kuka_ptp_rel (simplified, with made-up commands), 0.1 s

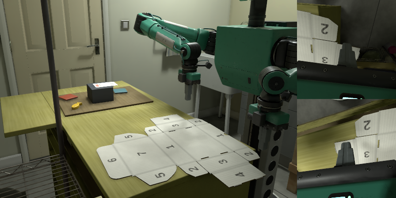R joints 107 23 -106 124 99 -74 102, 411 -31 98, 0 0 -100, 9 100 0, 0. L joints 89 79 -92 122 -92 88 -142, 454 401 71, 0 0 -100, 10 99 0, 0. Torso joints 657. Base. Camera 1119 846 463, -47 -82 -32, -87 50 0

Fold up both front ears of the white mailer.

R: PTP_REL {A1 -0.89, A2 -0.64, A3 -0.87, A4 -0.19, A5 -1.43, A6 0.41, A7 1.12}
R: GRIP(0.2)
L: PTP_REL {A1 0.01, A2 0.05, A3 -0.01, A4 0.01, A5 0.00, A6 -0.02, A7 -0.04}
